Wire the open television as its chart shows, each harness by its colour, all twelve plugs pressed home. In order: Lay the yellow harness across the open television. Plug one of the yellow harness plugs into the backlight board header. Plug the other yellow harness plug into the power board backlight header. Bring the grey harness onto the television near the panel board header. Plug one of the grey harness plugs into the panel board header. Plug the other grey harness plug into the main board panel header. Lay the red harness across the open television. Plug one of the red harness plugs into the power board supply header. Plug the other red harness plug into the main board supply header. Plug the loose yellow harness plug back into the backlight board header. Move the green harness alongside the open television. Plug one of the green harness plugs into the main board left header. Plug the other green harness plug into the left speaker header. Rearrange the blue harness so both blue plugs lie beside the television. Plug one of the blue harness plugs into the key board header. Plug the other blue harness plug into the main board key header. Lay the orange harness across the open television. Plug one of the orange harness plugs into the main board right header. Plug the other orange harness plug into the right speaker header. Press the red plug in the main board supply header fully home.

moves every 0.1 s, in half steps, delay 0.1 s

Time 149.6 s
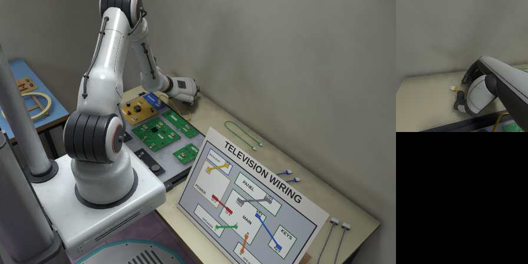C543 R483740573490585552598500519012t524542654i524591657m509561605r486557594l469555584e449599476

hold
hold
R498500502500504500500
R496502503500508500500
R493502505500510500500
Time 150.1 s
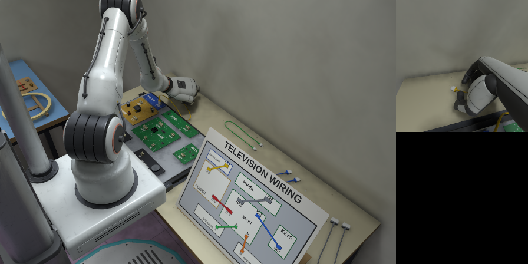C543 R482740573491585552599500516012t524542654i524591657m509561605r486557594l469555584e448600477

R495502507500508500500
R495504507500506500500
R497504508
R499504506
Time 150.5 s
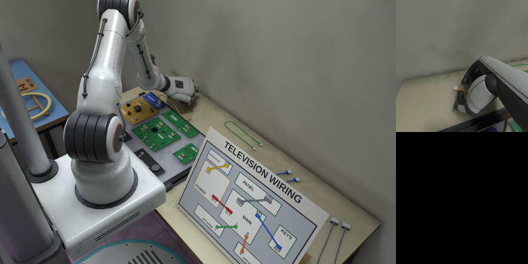C543 R482742575494585553599500511012t524542654i524591657m509561605r486557594l469555584e447602478

R499502506
R499502508
R499502508
R499502508
